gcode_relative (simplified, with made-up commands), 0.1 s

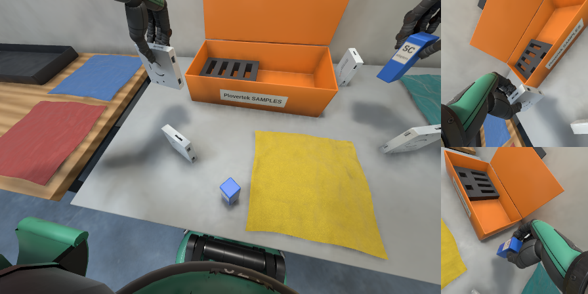R 559 -272 202, -2 -1 -100, 87 50 -2, 25, tips 15 28 124, 20 68 125, 4 69 125, -12 64 122, -28 66 109. L 482 225 205, 5 25 -97, -97 26 1, 16, tips 15 -33 124, 21 -64 125, 4 -64 124, -12 -63 122, -28 -62 109. Base. Head 12 44. Camera 191 16 359, 49 15 -86, 20 -98 -6

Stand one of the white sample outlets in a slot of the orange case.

T1 G91 G1 X0.0 Y0.0 Z0.0 A0.0 B0.0 C0.0 S10.9
T2 G91 G1 X0.0 Y0.0 Z0.0 A0.0 B0.0 C0.0 S0.6
M100 (base) 6.0 -2.2 0.4
